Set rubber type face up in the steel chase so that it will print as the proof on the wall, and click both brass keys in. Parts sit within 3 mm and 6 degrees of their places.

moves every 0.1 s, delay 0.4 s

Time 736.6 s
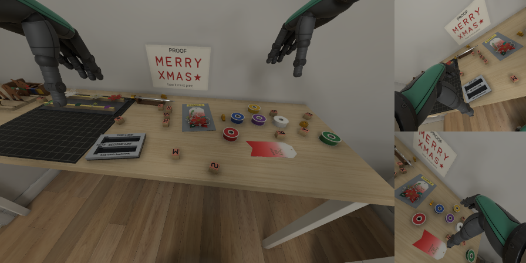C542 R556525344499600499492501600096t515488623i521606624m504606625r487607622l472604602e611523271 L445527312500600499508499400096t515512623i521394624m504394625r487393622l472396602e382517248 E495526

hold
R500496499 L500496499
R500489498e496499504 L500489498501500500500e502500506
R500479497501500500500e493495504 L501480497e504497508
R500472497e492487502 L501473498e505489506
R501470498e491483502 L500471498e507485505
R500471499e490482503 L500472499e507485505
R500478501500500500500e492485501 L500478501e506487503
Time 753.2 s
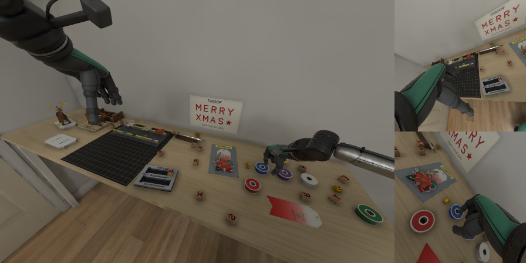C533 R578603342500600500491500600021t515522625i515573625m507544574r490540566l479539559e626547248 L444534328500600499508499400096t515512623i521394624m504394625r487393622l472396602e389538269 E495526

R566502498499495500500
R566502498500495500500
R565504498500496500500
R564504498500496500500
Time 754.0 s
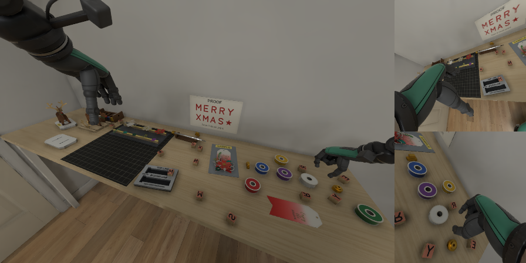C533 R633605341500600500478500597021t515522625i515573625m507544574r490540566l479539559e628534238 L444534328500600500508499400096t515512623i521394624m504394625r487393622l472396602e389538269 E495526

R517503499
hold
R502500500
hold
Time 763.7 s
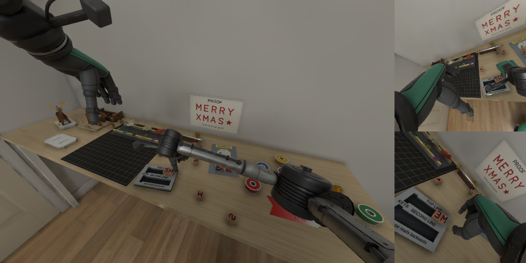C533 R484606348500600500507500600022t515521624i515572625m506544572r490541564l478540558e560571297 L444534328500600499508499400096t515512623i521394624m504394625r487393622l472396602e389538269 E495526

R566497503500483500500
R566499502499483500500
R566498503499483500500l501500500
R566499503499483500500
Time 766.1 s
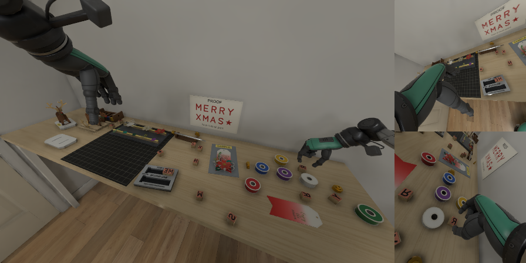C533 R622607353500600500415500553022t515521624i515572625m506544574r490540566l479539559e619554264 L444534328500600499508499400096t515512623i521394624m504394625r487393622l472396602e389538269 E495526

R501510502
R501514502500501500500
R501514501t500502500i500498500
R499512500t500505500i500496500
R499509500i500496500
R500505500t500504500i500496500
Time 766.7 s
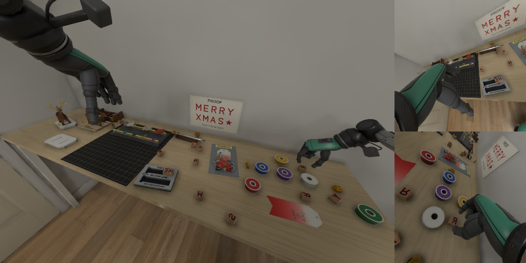C533 R622609353500600500416500554022t515521624i515572625m506544574r490540566l479539559e618555265 L444534328500600499508499400096t515512623i521394624m504394625r487393622l472396602e389538269 E495526

Rt500504500i500496500
R500500500i500496500
R500500500t500504500i500496500
Rt500501500i500498500
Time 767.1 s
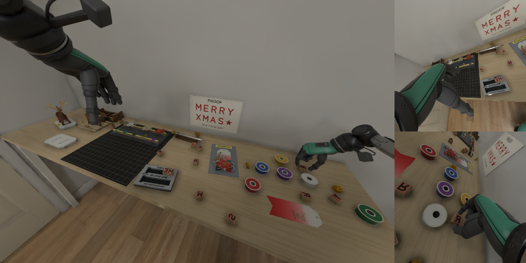C533 R622614353500600500416500554016t515525624i515569625m506544574r490540566l479539559e618556265 L444534328500600499508499400096t515512623i521394624m504394625r487393622l472396602e389538269 E495526

Rt500506498i500494498m500500498r500500499l500500499
R500499500t500510497i501490497m500500497r500500497l500500497
R500494500t501510497i502490497m500500497
R499488499t501511497i502490497m500500497r500500497
R491482499500501500500m500500497r500500497l501501498
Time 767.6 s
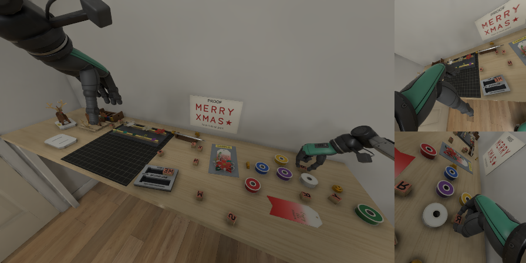C533 R622615353500600500416500554012t515528625i515566626m506544574r490540566l479539559e618557266 L444534328500600499508499400096t515512623i521394624m504394625r487393622l472396602e389538269 E495526

R480479499500503500500m500500497l501501498
R465479499499506499500m500500497r500500497l501501498
R451481498499510499500t501510498m500500497r500501497l500500498
R441484497499513499500
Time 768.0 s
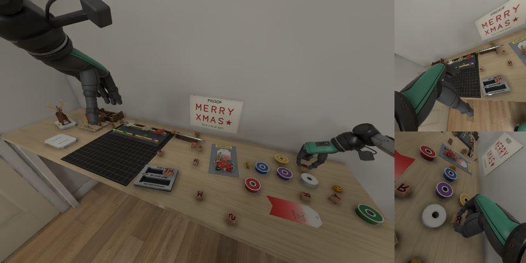C533 R622612353500600500416500554010t515529624i516565625m506544570r490540562l479539556e618556265 L444534328500600499508499400096t515512623i521394624m504394625r487393622l472396602e389538269 E495526

R437487496499515499500m500500497r500501497l500500498
R435489497499516500500
R434491498499516500500e499497504
R434493498499516500500m500501498r500501499l500501499
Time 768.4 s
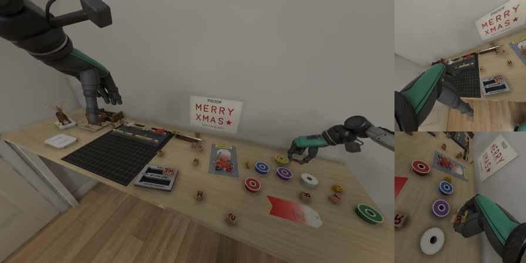C533 R603603353502600499424502565011t515529624i516565625m507544566r490541559l479540553e623551257 L444534328500600499508499400096t515512623i521394624m504394625r487393622l472396602e389538269 E495526

R435494498499516500500
R435495498498517500500
R435495498498517500500r500502499
R435497498499517500500
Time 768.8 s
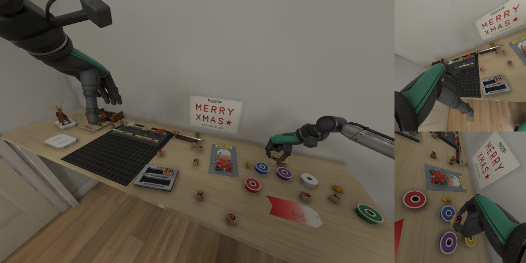C533 R580600352503600497438504578011t515529624i516565625m507544564r490541557l478541552e623550257 L444534328500600499508499400096t515512623i521394624m504394625r487393622l472396602e389538269 E495526

R435498498499517500500
R435499498499516500500
R435500498498516500500e457512541
R435501498498516500500e451509540
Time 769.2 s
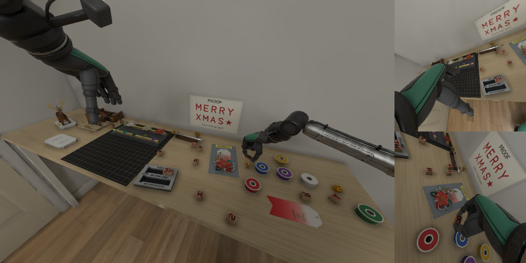C533 R553598351502600494457507590011t515529624i516565625m507545563r490543556l478542551e618554266 L444534328500600499508499400096t515512623i521394624m504394625r487393622l472396602e389538269 E495526

R435501498499516500500e446507537
R435502498499515500500
R435503498499514500500
R435504497498513500500
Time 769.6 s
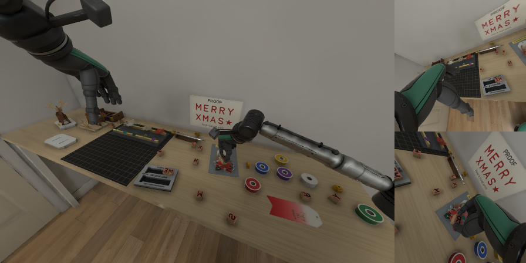C533 R526598351501600491479509597011t515529624i516565625m507545563r490543556l478542551e603560282 L444534328500600499508499400096t515512623i521394624m504394625r487393622l472396602e389538269 E495526

R435505497499513500500
R436507497499512500500e434497510
R438509497499510501500t502511497e436495504
R445510498500507501500e444495499
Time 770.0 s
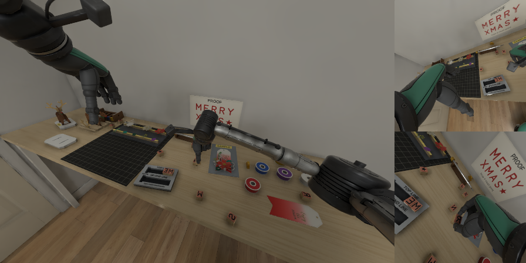C533 R499599350499599489500511599011t515529624i516565625m507545563r490543556l478542551e580563296 L444534328500600499508499400096t515512623i521394624m504394625r487393622l472396602e389538269 E495526

R454511498500504501500e452496496
R467510499e468494496
R479508499e481491499
R490504500501500500500
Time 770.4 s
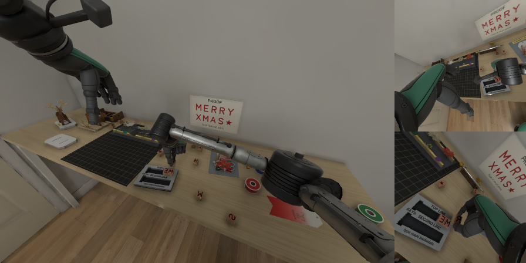C533 R473602349497599487516514598011t515529624i516565625m507545563r490543556l478542551e553563301 L444534328500600499508499400096t515512623i521394624m504394625r487393622l472396602e389538269 E495526

hold
R500499500
hold
hold
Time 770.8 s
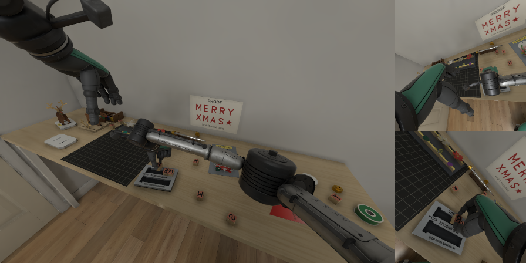C533 R461606349497599487518514597011t516529624i516565625m507545563r490543556l478542551e538560299 L444534328500600499508499400096t515512623i521394624m504394625r487393622l472396602e389538269 E495526

hold
R502504500500500499500
R504507500499499498500e502498501
R504510500e503496502
R503509500e503496502
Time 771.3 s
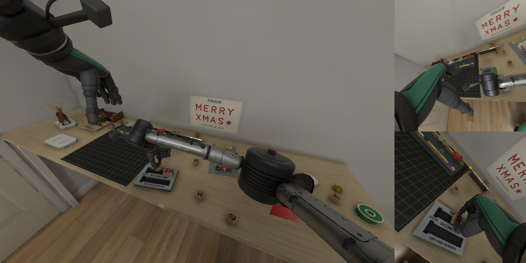C533 R460606349497599487518513597011t516529624i516565625m507545563r490543556l478542551e537560299 L444534328500600499508499400096t515512623i521394624m504394625r487393622l472396602e389538269 E495526

R502509499e503498501
R501506500e502497501
R501504502
R501501503501500500500
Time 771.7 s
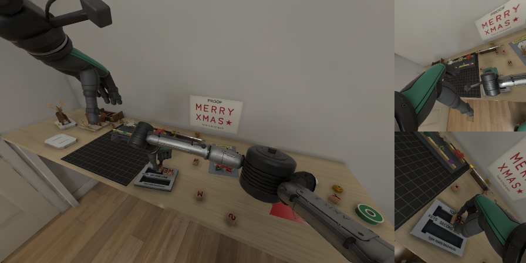C533 R462609349499599486517514598011t516529624i516565625m507545563r490543556l478542551e538559300 L444534328500600499508499400096t515512623i521394624m504394625r487393622l472396602e389538269 E495526

R501501501504500500500
R501501498507500499500
R501502497508500499500
R501503497508500499500
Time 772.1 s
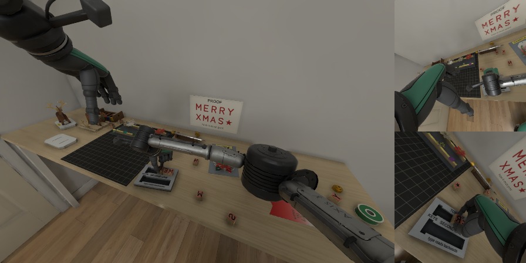C533 R462612349499599486518513598011t516529624i516565625m507545563r490543556l478542551e539558300 L444534328500600499508499400096t515512623i521394624m504394625r487393622l472396602e389538269 E495526

R501504498505501499500
R502503499
R501502499
hold
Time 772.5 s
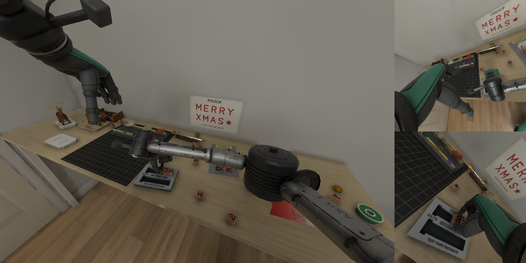C533 R462612349500600496517504598011t516529624i516565625m507545563r490543556l478542551e540559300 L444534328500600499508499400096t515512623i521394624m504394625r487393622l472396602e389538269 E495526

R500501500
hold
hold
hold
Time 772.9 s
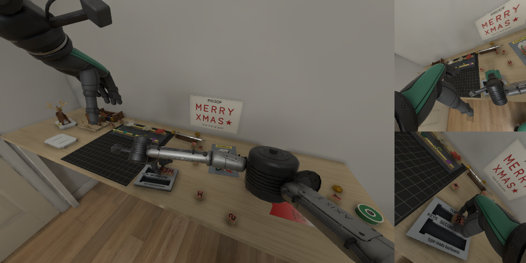C533 R463613348501600499518501598011t516529624i516565625m507545563r490543556l478542551e541559300 L444534328500600499508499400096t515512623i521394624m504394625r487393622l472396602e389538269 E495526

Rt500506499i500495499
Rt500499500i500499500
Ri500501500
Rt500498500i500502500
Rt500498500i500502500
hold
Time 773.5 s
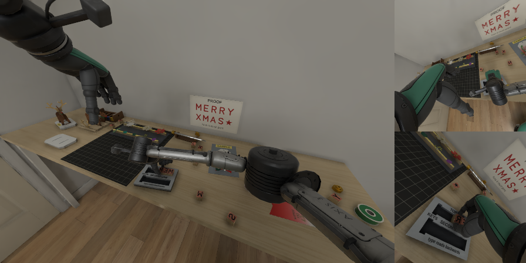C533 R463614348501600498518501598012t516528624i516565625m507545563r490543556l478542551e540560300 L444534328500600499508499400096t515512623i521394624m504394625r487393622l472396602e389538269 E495526

Rm500500501
Rt500499500i500501500m500499505r500499502l500499504
R500495499m500498507r500498506l500499503 L495500498500502500500
R500487499i500502500m500498508r500498504l501498506 L487501494500506500500e486496481
R507483503500501500500t500496500i500504500m500500506r500498506 L475503489500514500500e476499466
R519484508500503500500m500500502r500499505l500500503 L463504484500524500500
R536488510500509500500m500500502r500499505l500500502 L454508481500532500500
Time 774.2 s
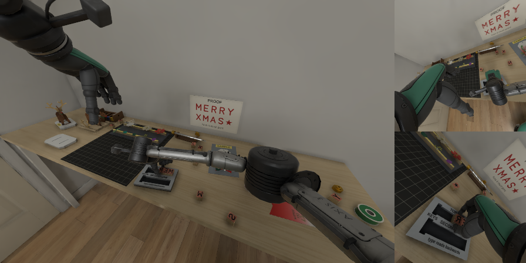C533 R463614348501600498518501598016t516525624i516568625m507545564r490543556l478541552e540560300 L444534328500600499508499400096t515512623i521394624m504394625r487393622l472396602e389538269 E495526

R551489509500516500500m500500502r500500502e535496505 L449509480500538500500
R562492504500521500500r500500501e540497503 L451512481500536500500
R567493499500525500500l501500501e542500500 L457514482500530500500
R568494496500528500500e541503497 L467515486500521500500
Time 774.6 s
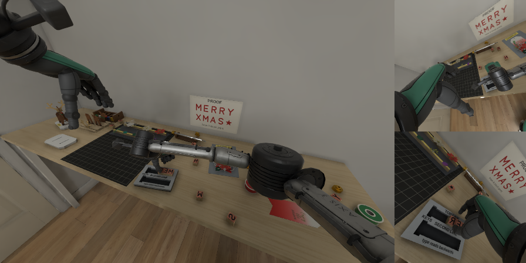C533 R468608351501600498521501598021t515522624i516572625m507543572r490540564l478540558e546557302 L433536323500600499483499402096t515512623i521394624m504394625r487393622l472396602e378540252 E495526

R569496493500529499500e540503494 L478515490500511500500
R568498492500529499500e541491494 L488511495500504500500
R568498490500529500500e541477494 L495505498
R568498489499529500500e542470492
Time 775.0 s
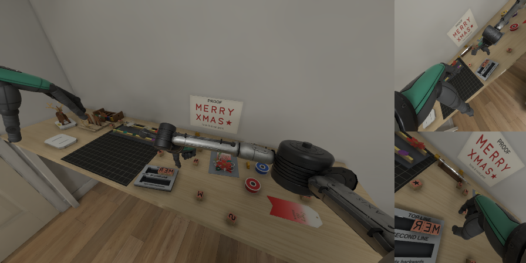C533 R489605352500600499546501589021t515521624i516572625m507543574r490540566l479539559e559557302 L416540316500600500444500417096t515512623i521394624m504394625r487393622l472396602e373541236 E495526

R568498488499529500500e539467489
R568500487499529499500e537466486
R567500485499529499500e535466483
R567501484499529500500e533469480
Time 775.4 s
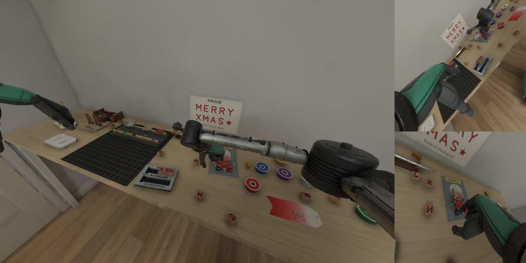C533 R517604349499600500577500564022t515521624i516572625m507543574r490540566l479539560e577554300 L409545314500600501435501424096t515512623i521394624m504394625r487393622l472396602e372540229 E495526

R567500483500528500500e535479475
R567501482500527500500e535492472
R566502480499526499500e534501470
R565503479499525499500e532505468
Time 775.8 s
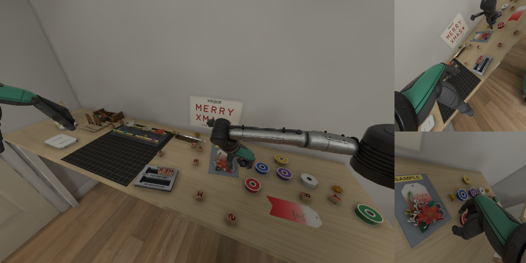C533 R545603343500600500596500528022t515521624i516572625m507543574r490540566l479539560e592540294 L409545314500600500435500424096t515512623i521394624m504394625r487393622l472396602e372540229 E495526

R563504477500523499500e531507465
R558505475500518500500e528506463
R549506475500512500500
R536504478500507500500
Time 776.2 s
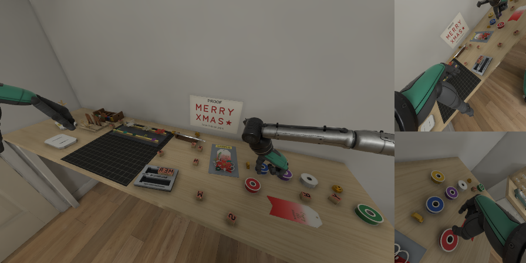C533 R572604336499600500599501490022t515521624i516572625m507543574r490540566l479539560e607536282 L409545314500600500435500424096t515512623i521394624m504394625r487393622l472396602e372540229 E495526

R524506482
R513503489
hold
hold
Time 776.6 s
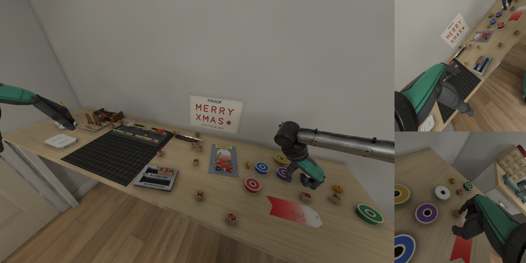C533 R595605326499600501593501464022t515521624i516572625m507543574r490540566l479539560e619538267 L409545314500600500435500424096t515512623i521394624m504394625r487393622l472396602e372540229 E495526

hold
hold
hold
R499505501500501499500
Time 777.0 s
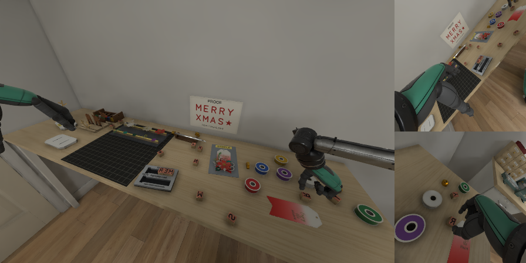C533 R602607320499600500593501462022t515521624i516572625m507543574r490540566l479539560e622540260 L409545314500600500435500424096t515512623i521394624m504394625r487393622l472396602e372540229 E495526

R499510502
R499514502
R500515501499500500500t499502500i499498500
R500513500t499505500i499496500
R500509500
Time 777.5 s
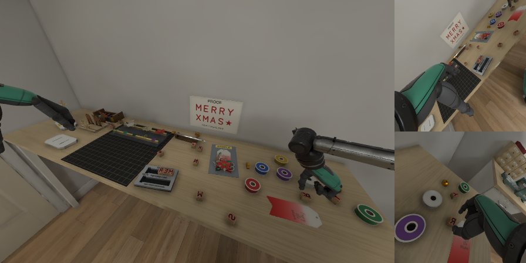C533 R602608321500600500592500462022t515521624i516572625m507543574r490540566l479539560e622540261 L409545314500600500435500424096t515512623i521394624m504394625r487393622l472396602e372540229 E495526

R500505500t500504500i500495500
Rt500504500i500495500
Rt500504500i500495500
Rt500504500i500495500
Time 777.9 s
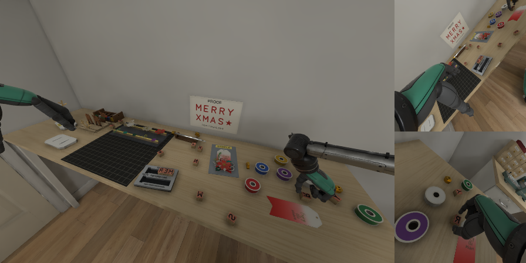C533 R602614321500600499592499461019t515523624i515571625m507543574r490540566l479539560e621541263 L409545314500600500435500424096t515512623i521394624m504394625r487393622l472396602e372540229 E495526

Rt501502499i501497499
Rt501506498i501493498m500500498r500500498l500500498
R500499499t501511497i502489497m500500497r500500497
R500494499m500500497l500500497
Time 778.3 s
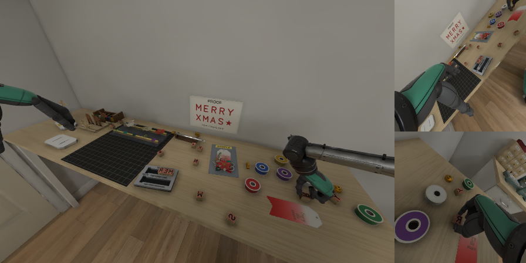C533 R602615321501600499592499461012t515527624i515566626m507543574r490540566l479539560e621541263 L409545314500600500435500424096t515512623i521394624m504394625r487393622l472396602e372540229 E495526

R498488500m500500497r500500497
R491482502500499500500m500500497r500500497l501500498
R481479504500496500500i501489497m500500497l501501498
R466479507501489501500m500500497r500500497l500501498e493491513
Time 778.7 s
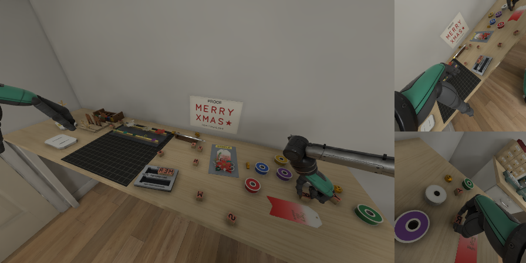C533 R602615321501600499592499461011t515528624i515564625m507543572r490540564l479539558e621541263 L409545314500600500435500424096t515512623i521394624m504394625r487393622l472396602e372540229 E495526

R452480509501483501500e488490521
R443483510500478501500t501511497m500500497r499500497l500500498e484490526
R438486511499476502500e479492530
R437489512500474502500m500500497r500501498l500501498e475491531
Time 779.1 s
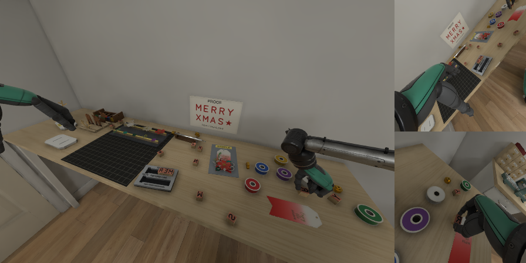C533 R596607322500600500594500465011t515528624i515564625m507543568r491540561l479540555e620540264 L409545314500600500435500424096t515512623i521394624m504394625r487393622l472396602e372540229 E495526

R437492512500474502500e472491531
R436494512500473502500e468492531
R436494513499473503500m500501499r499501499l500501499e468494528
R436496513499473503500e466495526
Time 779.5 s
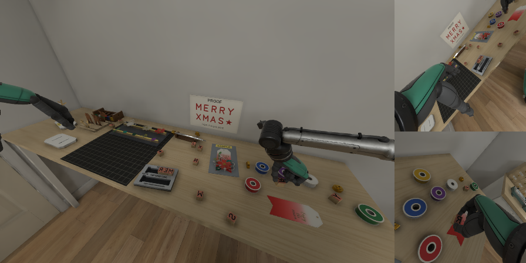C533 R570600327498600500600502500010t515528624i515564625m507543565r490540558l479541553e611535277 L409544314500600500435500424096t515512623i521394624m504394625r487393622l472396602e372540229 E495526

R436497513499474503500e464495524
R436499512499474502500r500502499e463496522
R436499513499474502500e461499520
R436500514500474502500e461499517
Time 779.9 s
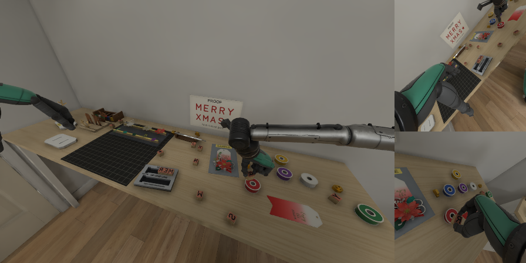C533 R543598333495600497592505538011t515528624i515564625m507544563r490541556l478542551e598532290 L409545314500600500435500424096t515512623i521394624m504394625r487393622l472396602e372540229 E495526

R436501514499475502500e458500515
R436502513499475502500e459501512
R436503513499476502500e456504510
R436504514499477502500e456506507
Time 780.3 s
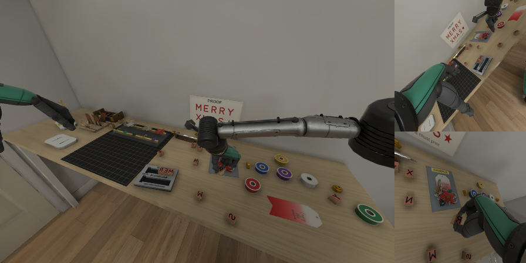C533 R520598337495600494575508565011t515528624i515564625m507544563r490543556l478542551e585531297 L409545314500600500435500424096t515512623i521394624m504394625r487393622l472396602e372540229 E495526

R436506514499478502500e453509505
R437508514499480502500e453509501
R439510513499483501500
R446510512500488501500
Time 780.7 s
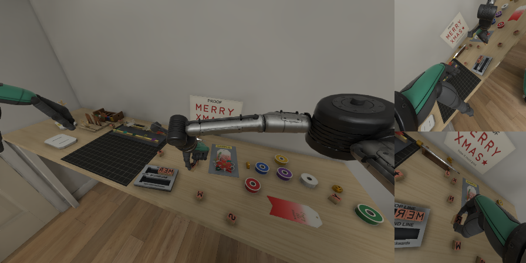C533 R493599342496599490548511587011t515528624i515564625m507544563r490543556l478542551e567532302 L409545314500600500435500424096t515512623i521394624m504394625r487393622l472396602e372540229 E495526

R455512509501493501500e460523492
R469510508501497501500e469525493
R481509506e481521493
R492506504e492512496
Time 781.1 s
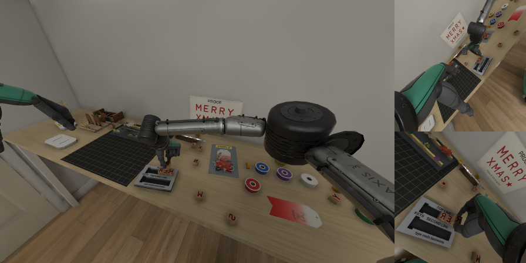C533 R468603348498599486523514596011t515528624i515564625m507544563r490543556l478542551e546535303 L409545314500600500435500424096t515512623i521394624m504394625r487393622l472396602e372540229 E495526

R498502502
hold
hold
hold
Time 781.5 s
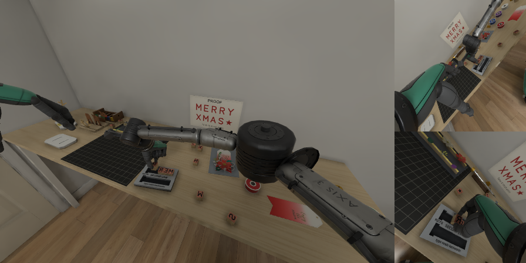C533 R456606350498599486518514597011t515528624i515564625m507544563r490543556l478542551e532544300 L409545314500600500435500424096t515512623i521394624m504394625r487393622l472396602e372540229 E495526

R502503500501500500500
R503506500502500500500e505507501
R503508500502500500500e506511500
R502509500e504511499
R501508500e501509499
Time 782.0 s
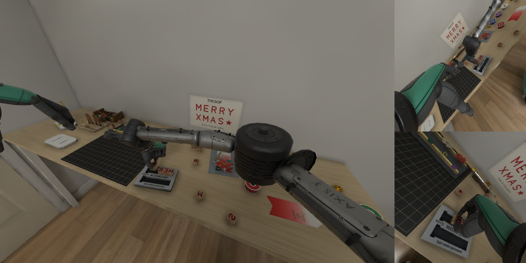C533 R455607350498599487519513597011t515528624i515564625m507544563r490543556l478542551e532545300 L409545314500600500435500424096t515512623i521394624m504394625r487393622l472396602e372540229 E495526

R501507500e501509499
R501504501e500508499
R501502502501500500500e500506499
R500501501504500500500e501504500
